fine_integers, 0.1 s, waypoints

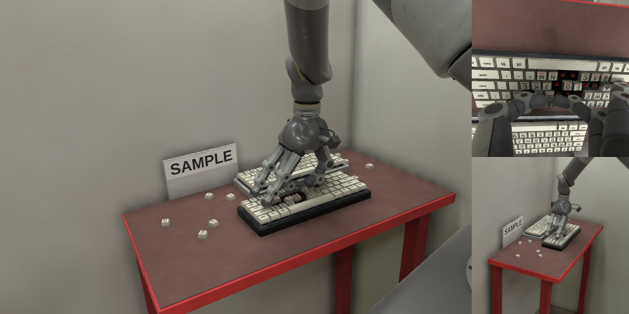R 570 -253 40, 2 7 -100, 21 98 7, 9, tips 0 -19 158, 30 116 165, 0 13 160, -30 111 168. Camera 44 319 443, 75 -55 -38, -61 -79 -8
57028,-25280,3977,3324,31133,1081,905,0,-1904,15798,3034,11581,16467,0,1331,15994,-3034,11088,16771

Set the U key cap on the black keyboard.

57026,-25284,3876,3320,31130,1080,667,0,-1804,15798,3034,11580,16482,0,1231,15994,-3034,11136,16708
